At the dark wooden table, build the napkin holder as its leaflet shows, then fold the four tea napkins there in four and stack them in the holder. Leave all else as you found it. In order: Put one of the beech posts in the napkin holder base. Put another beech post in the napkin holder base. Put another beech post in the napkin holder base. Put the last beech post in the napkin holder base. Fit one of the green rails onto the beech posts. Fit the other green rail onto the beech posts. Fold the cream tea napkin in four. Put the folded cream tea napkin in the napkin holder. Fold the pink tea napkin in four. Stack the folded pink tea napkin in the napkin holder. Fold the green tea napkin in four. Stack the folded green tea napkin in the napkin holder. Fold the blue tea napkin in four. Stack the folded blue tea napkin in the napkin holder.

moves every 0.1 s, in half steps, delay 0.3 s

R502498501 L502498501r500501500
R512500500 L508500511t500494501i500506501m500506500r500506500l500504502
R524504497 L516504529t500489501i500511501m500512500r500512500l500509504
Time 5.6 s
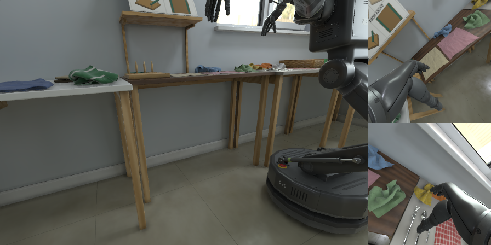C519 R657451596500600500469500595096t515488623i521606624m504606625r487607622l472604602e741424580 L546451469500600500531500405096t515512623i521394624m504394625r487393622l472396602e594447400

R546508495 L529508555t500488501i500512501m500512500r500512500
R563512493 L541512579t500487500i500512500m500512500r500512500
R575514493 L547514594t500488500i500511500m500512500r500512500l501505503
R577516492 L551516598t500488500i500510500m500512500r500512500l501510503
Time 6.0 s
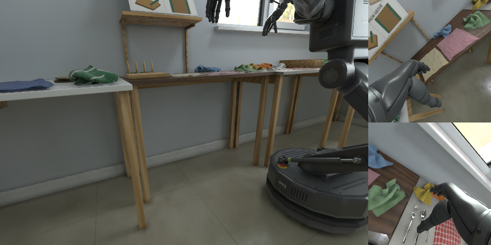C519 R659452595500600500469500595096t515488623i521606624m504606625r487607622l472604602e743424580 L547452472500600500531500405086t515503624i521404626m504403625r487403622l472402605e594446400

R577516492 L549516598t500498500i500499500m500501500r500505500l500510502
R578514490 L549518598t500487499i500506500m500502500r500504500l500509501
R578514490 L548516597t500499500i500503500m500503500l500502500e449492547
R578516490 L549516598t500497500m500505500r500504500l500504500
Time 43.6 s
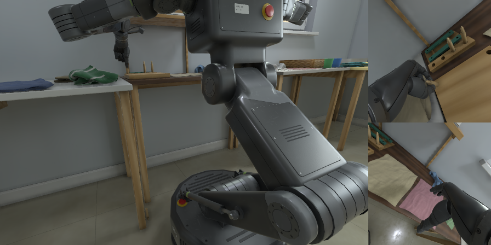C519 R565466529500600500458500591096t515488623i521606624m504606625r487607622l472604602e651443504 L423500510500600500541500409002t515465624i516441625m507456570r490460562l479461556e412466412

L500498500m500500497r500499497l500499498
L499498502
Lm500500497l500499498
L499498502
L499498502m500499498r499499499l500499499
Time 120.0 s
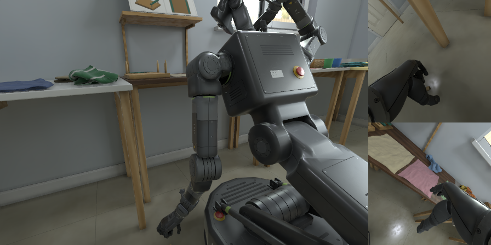C519 R605474509500600500459500591096t515488623i521606624m504606625r487607622l472604602e675473502 L480701412502600500598498518040t515496624i516425608m506457574r490460566l478461559e519584380

L502508467501506498500t501491496
L503512470501504498500t501493499
L503514470501504498500t500500499i500503499m500500499r500500499l501500499
L503514474501504498500i499500500m500499500r500500501l501500500
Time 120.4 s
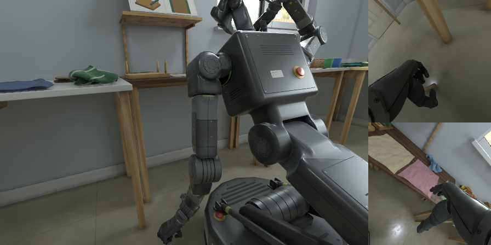C519 R605474509500600500459500591096t515488623i521606624m504606625r487607622l472604602e675473502 L481702405504600501599496512024t516483608i517432608m506457574r490460566l478461559e518583376

L502510483t500497500
L503506490t501496500i500499500m500500501
Lt501496500
Lt500499499i500502499r500500499
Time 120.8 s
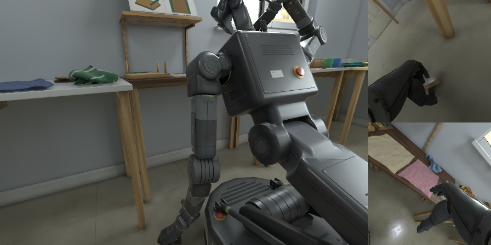C519 R605474509500600500459500591096t515488623i521606624m504606625r487607622l472604602e675473502 L481704399505600501599495509019t516479606i517434607m506457573r490460565l479461559e517583375

Lt500499500i500499500
Li500499500
hold
hold
hold
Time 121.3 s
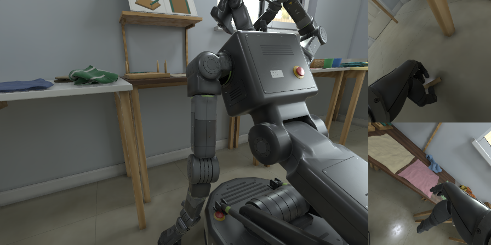C519 R605474509500600500459500591096t515488623i521606624m504606625r487607622l472604602e675473502 L481705398505600501600495508015t517474606i517433607m506457574r491460566l479461559e516583376

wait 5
L500500500499500497500
L498504499
L497506501
L498508499
L501510498
L500510500501500498500
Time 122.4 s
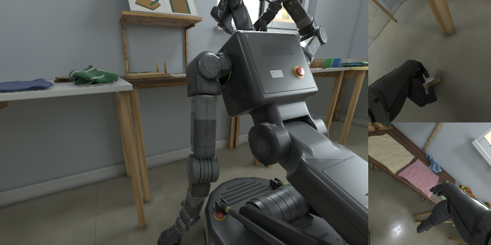C519 R605474509500600500459500591096t515488623i521606624m504606625r487607622l472604602e675473502 L481706398506600501599494508015t517474606i517432607m506457574r491460566l479461559e516583376

L499508502
L500508500499502497500
L500508500
L500510500
